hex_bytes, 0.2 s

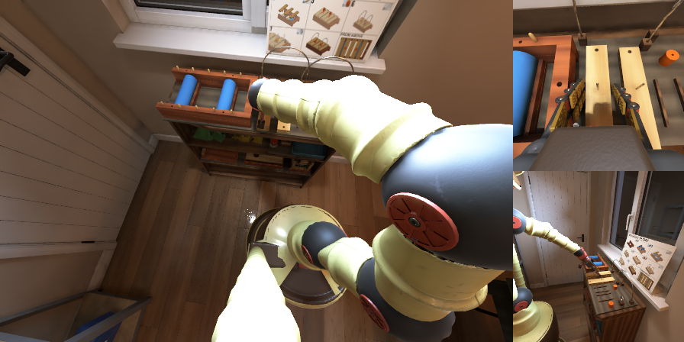R 44 571 525, 9 78 62, 99 0 -14, 60. Base. Camera 628, 0 93 36, 100 0 0

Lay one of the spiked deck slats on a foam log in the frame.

800800800800800800B11800800800
